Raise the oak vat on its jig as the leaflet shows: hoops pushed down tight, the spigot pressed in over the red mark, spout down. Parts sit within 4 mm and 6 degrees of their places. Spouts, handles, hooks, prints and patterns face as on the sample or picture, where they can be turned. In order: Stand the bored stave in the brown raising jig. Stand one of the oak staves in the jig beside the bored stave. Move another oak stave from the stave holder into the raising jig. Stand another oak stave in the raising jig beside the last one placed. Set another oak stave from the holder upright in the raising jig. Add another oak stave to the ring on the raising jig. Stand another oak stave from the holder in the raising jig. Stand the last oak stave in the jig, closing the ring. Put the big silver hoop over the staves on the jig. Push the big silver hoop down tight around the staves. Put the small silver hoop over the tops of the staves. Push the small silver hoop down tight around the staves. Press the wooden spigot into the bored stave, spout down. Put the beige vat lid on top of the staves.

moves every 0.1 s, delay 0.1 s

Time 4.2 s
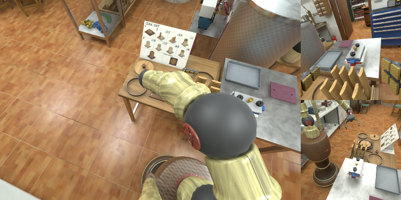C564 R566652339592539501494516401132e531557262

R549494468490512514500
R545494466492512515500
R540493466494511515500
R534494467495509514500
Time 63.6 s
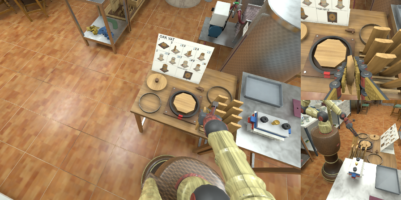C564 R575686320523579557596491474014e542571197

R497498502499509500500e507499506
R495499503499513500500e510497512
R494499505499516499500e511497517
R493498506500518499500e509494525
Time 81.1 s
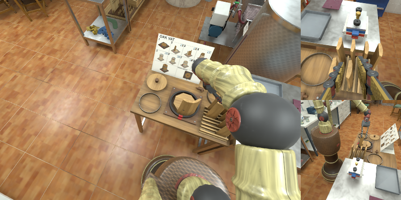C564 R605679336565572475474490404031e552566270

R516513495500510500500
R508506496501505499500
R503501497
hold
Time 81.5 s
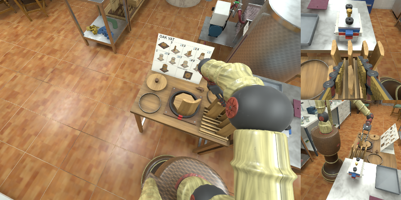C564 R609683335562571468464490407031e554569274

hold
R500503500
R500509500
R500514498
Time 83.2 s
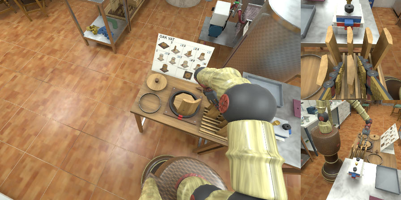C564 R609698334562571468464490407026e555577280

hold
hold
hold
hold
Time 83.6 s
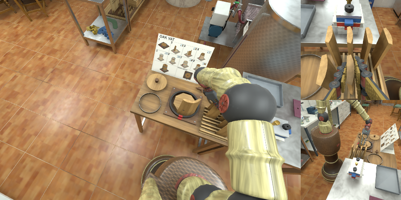C564 R609698334562571468465489407014e555577280

hold
hold
hold
R501486499
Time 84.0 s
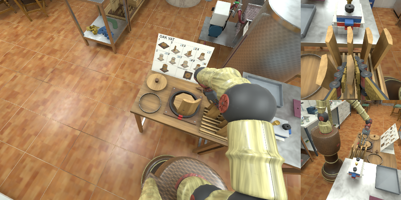C564 R609698334562571468465489407014e555577280

R500474499501500500500
R497465500501496500500e496484484
R494467500501491500500e493484480
R490478500500486500500e491488480
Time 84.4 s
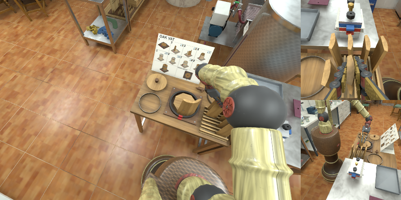C564 R607687334564572473471490405014e553570272

R487489503500483500500
R486498503500481500500
R486498504500480500500
R486498503500480501500
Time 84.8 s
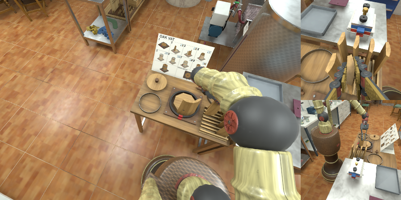C564 R602685336569572491497490401014e549566263

R486498502500480501500
R486497502501481500500
R486498502501481500500
R486498504500480501500
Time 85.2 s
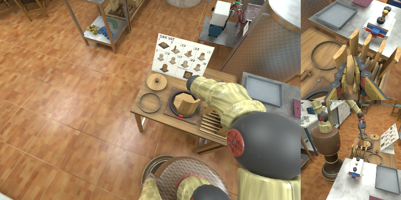C564 R596684338569572511525491404014e547562254

R487498503500480501500
R488498503500481500500
R488498504500481500500
R489499505500480500500
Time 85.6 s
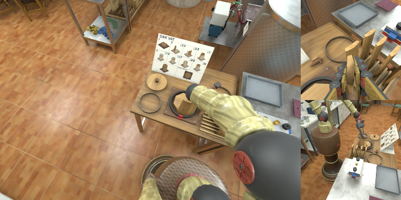C564 R591684341563572530551491415014e547560246

R491499505500480501500
R493499505500480501500
R494499506500480500500
R495501507501481500500
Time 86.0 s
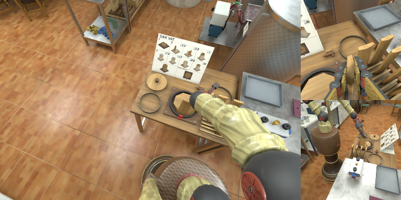C564 R587685344551572547574491433014e548560238

R496501508501481500500
R498501508500481500500
R500501508500482500500
R501500507500485501500e503506496
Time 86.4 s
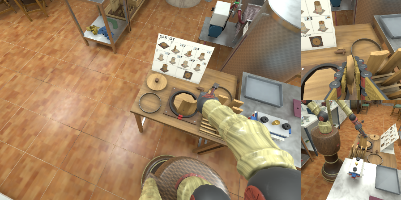C564 R586686348536572559589492455014e549563233

R501500504501489501500
hold
hold
R500497499500500499500
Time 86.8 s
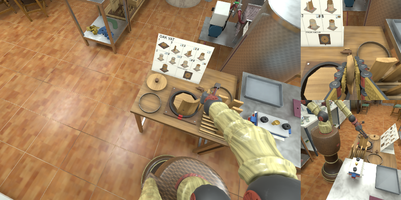C564 R586687350530572563593493464014e549566231

hold
hold
R497502501500498500500e501501505
R493505502500496500500e501502508
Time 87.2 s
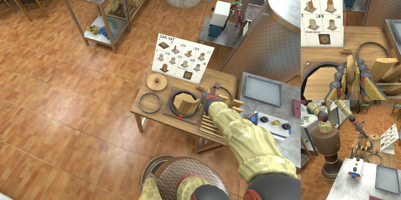C564 R586687350530572563593492465014e549566232

R490507503e501504509
R490505503e500504508
R491504502
R492502501
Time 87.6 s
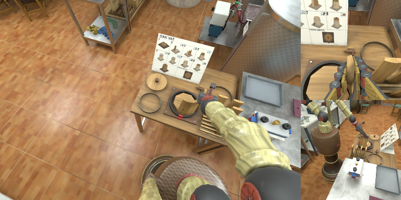C564 R581690352528572564594492468014e549566234

R496503499
R499505498
R501508498e501505507
R501509499
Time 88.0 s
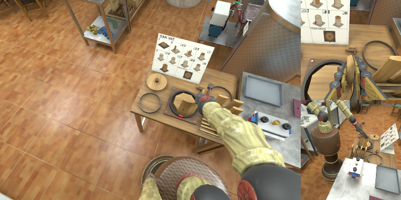C564 R580693352528572564594492468014e549568236

R500509499
R500507498
R500504498e501503505
R500502498e501501506
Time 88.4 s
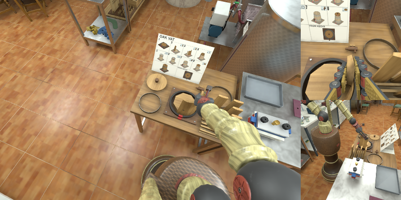C564 R580697352528572564594492468014e549571237

Re501500505
hold
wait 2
R501500499500500501513
hold
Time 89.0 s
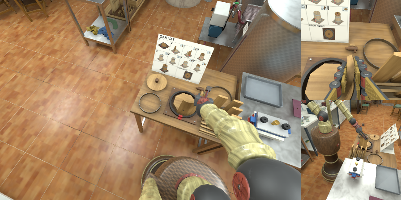C564 R580698352528572564594492468014e550571238

hold
R500500498500500500500
hold
R500498499
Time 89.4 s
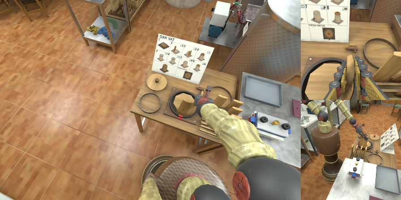C564 R580699352528572563594492468020e550571238

hold
hold
hold
hold
R500487499
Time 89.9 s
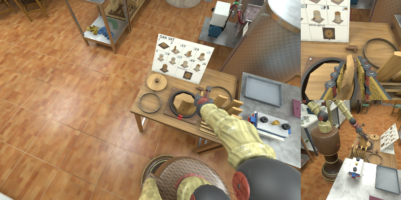C564 R580698352528572563594492468027e550571238

R499475499500500500504
R500465499500502500500
R503464498500506500500
R509473497500512500500
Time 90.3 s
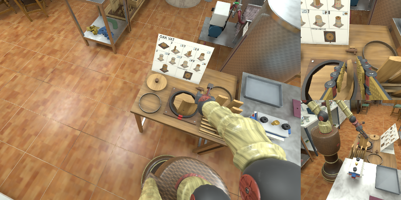C564 R580688352529572563594492466027e549560238

R514487495500516500500
R517497493500519500500
R517498493500519500500
R516498492500519500500
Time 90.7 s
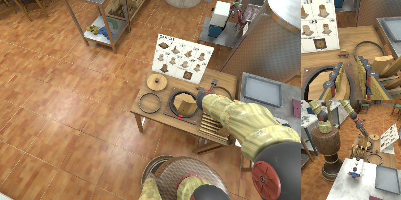C564 R586684350543572555583492445031e549554245

R516499491500519499500
R516499492500520499500
R516498493500520500500
R517498493500519500500
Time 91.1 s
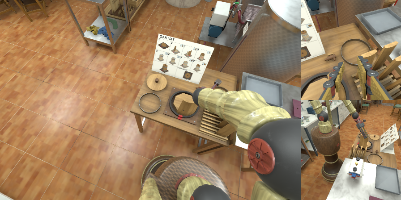C564 R592684347556572541565492425031e549553253

R517499492499519500500
R516499493499519500500
R515498494500519499500
R515498495500519499500
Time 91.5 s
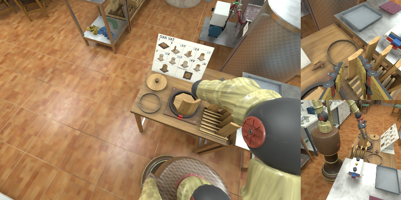C564 R599684345565573523542491410031e550554261

R514498496500519500500
R514499497500519500500
R514499497500519499500
R514498498500518499500
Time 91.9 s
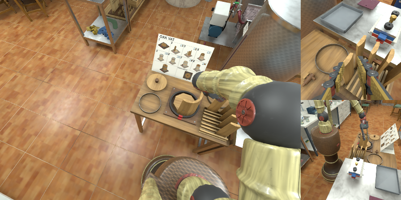C564 R605684343569572504516491402031e551557270

R513498500500518500500
R512498502500519500500
R512499503500519500500
R511499505500518499500
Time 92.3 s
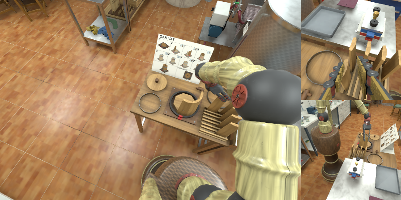C564 R610684344568572485489490401031e554562280

R509499506500517499500
R507498506500514500500
R505498504500509500500
R503498501500505500500
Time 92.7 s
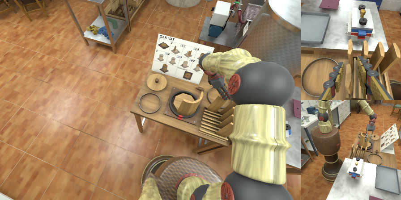C564 R613684347563572470467490406031e557567287

hold
hold
Re500499506
hold
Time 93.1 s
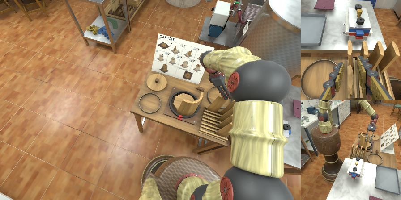C564 R614684347562572468464490407031e558567288

hold
R501503499
R501508499
R501514499
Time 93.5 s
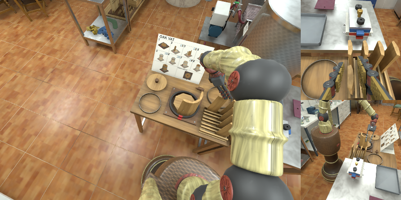C564 R614685347562572468464490407031e558568289

R501517498
R500521496
R499522496501500499500
R499518497
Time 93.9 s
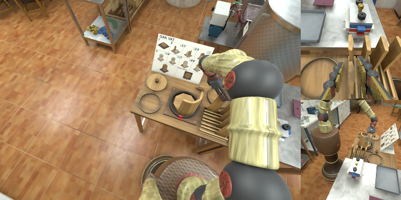C564 R614693347562572468464489407031e558573293

R499513497
R500507497
hold
hold
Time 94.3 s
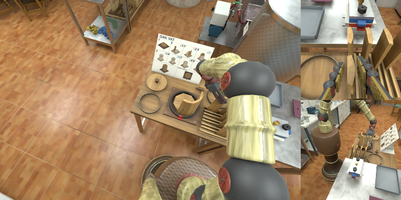C564 R613699346563571468464490407031e559575294

R500498499500500501469
hold
hold
hold
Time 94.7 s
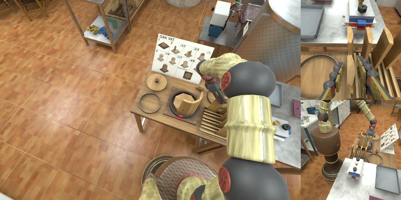C564 R613699346562572468464490407031e559575294

hold
hold
hold
hold
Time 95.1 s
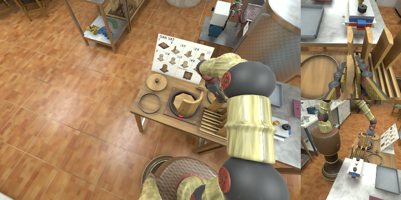C564 R613699346562572468464490407015e559575294

hold
hold
hold
hold
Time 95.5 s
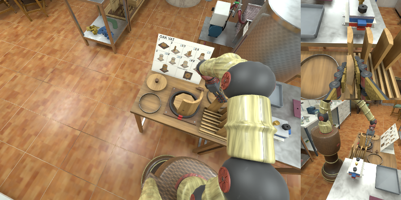C564 R613699346562572468465489407014e559575294

R501486499
R500474500
R497465504502497499500
R494466507501492499500
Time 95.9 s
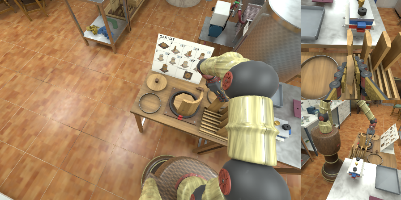C564 R613693346562572468465489407014e558570290

R489476513500487500500
R487489519500483500500
R485498521500481500500
R485498522500481500500
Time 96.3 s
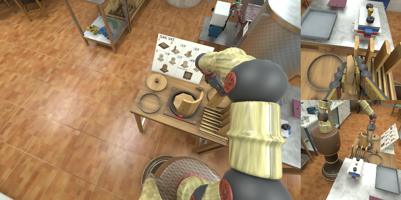C564 R609685354568572482485490402014e553565287

R485497521500481500500
R485498520501481500500
R485498520501480501500
R484497520500480501500
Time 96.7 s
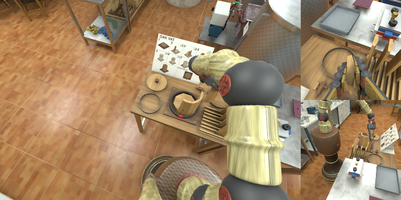C564 R603685363570571502512491401014e550564284

R484497521500481500500
R485497521500481500500
R485498520500481501500
R484498520501480501500
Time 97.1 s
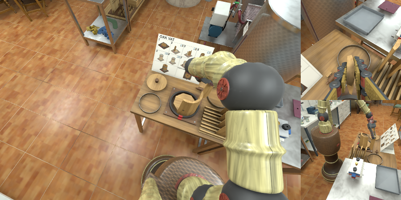C564 R596685373567572521539490408014e548562281

R484497520501480500500
R484497520500481500500
R484497521500481500500
R484498521501481501500
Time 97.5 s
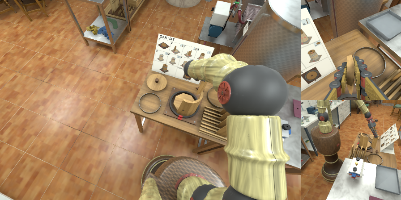C564 R589685382558572538563491423014e548561280

R485498520501480501500
R485497518500480500500
R487497516500481500500
R488497513501481500500
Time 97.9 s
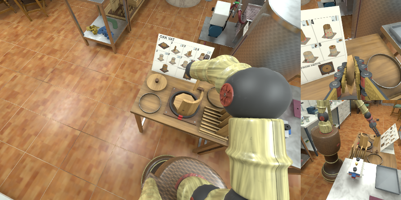C564 R582685391545572553582491443014e549561278

R491498507501480500500
R494498501500480501500
R497499493500481501500
R500499488500481500500
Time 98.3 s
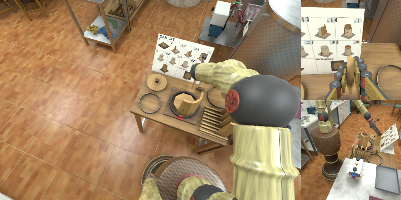C564 R579685394528572564594492468014e553563272

R503500481500481500500
R506499477500481500500
R508501473500481500500
R508501471500481500500
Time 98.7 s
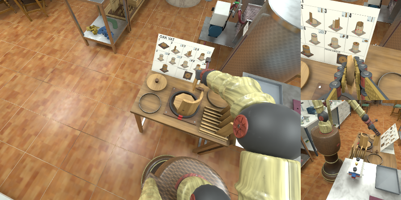C564 R579686387509572569600492495014e556572256

R508501471500481500500e509514479
R508501472500481500500
R507501474500481500500
R507502475500482500500
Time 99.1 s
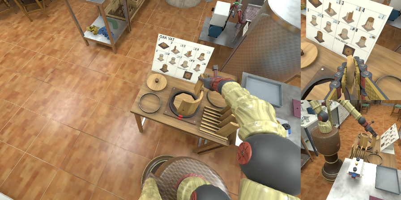C564 R582687376490572569597492523014e558577248

R506500479500486500500
R505499484500490500500
hold
R501498497
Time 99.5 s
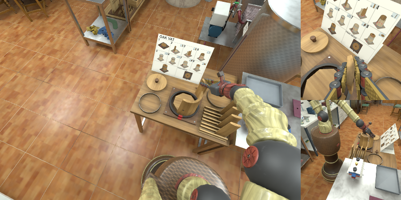C564 R584688368477571566591492541014e560577247

R500498499500500500500
R500498498
hold
R497501497500498500500
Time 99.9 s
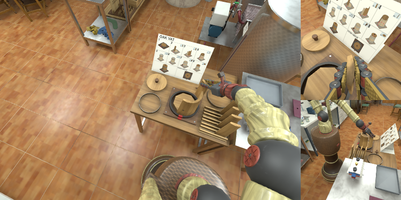C564 R584688368477572566591492541014e561577246

R493504496499496500500
R491507495
R491506495
R491504494
